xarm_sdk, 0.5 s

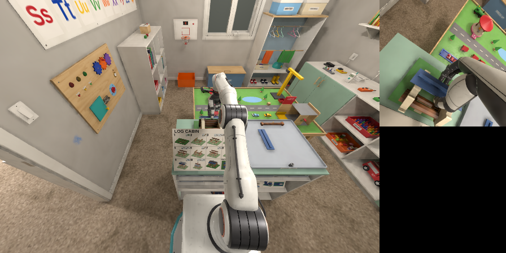R 765 -18 139, -58 1 -82, 82 -3 -58, 51, tips 22 30 177, 33 102 178, 9 102 178, -15 61 79, -31 60 72. Base. Head 0 48. Camera 22 156 842, 67 0 -74, 0 -100 0
arm.set_servo_cartesian([765.1, -18.0, 139.0, -144.8, 0.3, 88.1])
arm.set_gripper_position(319)
arm.move_thumb(21.8, 29.9, 176.7)
arm.move_index(33.4, 102.1, 178.1)
arm.move_middle(9.1, 102.4, 177.7)
arm.move_ring(-14.6, 61.2, 79.3)
arm.move_little(-31.3, 59.9, 72.4)
base.move(0.0, 0.0, 0.0)
head.move(0.0, 47.9)

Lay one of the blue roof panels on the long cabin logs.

arm.set_servo_cartesian([764.4, -19.7, 139.0, -144.8, 0.4, 88.1])
arm.set_gripper_position(348)
arm.move_thumb(21.8, 28.2, 176.8)
arm.move_index(33.6, 105.1, 178.1)
arm.move_middle(9.2, 105.3, 177.9)
arm.move_ring(-15.0, 61.7, 78.9)
arm.move_little(-30.7, 59.8, 72.4)
head.move(-0.1, 47.9)
